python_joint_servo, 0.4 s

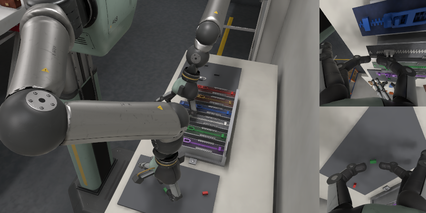R joints 94 66 -122 120 -64 -11 -1, 385 -333 28, -2 2 -100, -78 62 3, 26, tips 0 -23 129, 23 103 129, 0 21 130, -23 103 129. L joints 82 19 -106 114 -57 -4 -13, 337 -44 52, -19 -30 -94, 96 -26 -11, 11, tips 0 17 129, 23 -94 136, 0 -11 131, -23 -93 137. Torso joints 807. Base. Camera 511 -760 761, -23 70 -67, 95 31 0
right.servo_j([1.634, 1.150, -2.129, 2.095, -1.110, -0.191, -0.011])
right.gripper.move(0.026)
right.move_thumb(0.000, -0.023, 0.129)
right.move_index(0.023, 0.103, 0.129)
right.move_middle(0.000, 0.021, 0.130)
right.move_ring(-0.023, 0.103, 0.129)
left.servo_j([1.435, 0.336, -1.855, 1.990, -1.002, -0.073, -0.228])
left.gripper.move(0.011)
left.move_thumb(0.000, 0.017, 0.129)
left.move_index(0.023, -0.094, 0.136)
left.move_middle(0.000, -0.011, 0.131)
left.move_ring(-0.023, -0.093, 0.137)
torso.move(0.807)
base.move(0.000, 0.000, 0.000)

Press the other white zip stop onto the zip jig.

right.move_thumb(0.000, -0.022, 0.129)
left.servo_j([1.445, 0.340, -1.846, 2.002, -1.010, -0.067, -0.217])
left.gripper.move(0.000)
left.move_thumb(0.000, 0.014, 0.128)
left.move_index(0.023, -0.092, 0.137)
left.move_middle(0.000, -0.008, 0.130)
left.move_ring(-0.023, -0.092, 0.138)
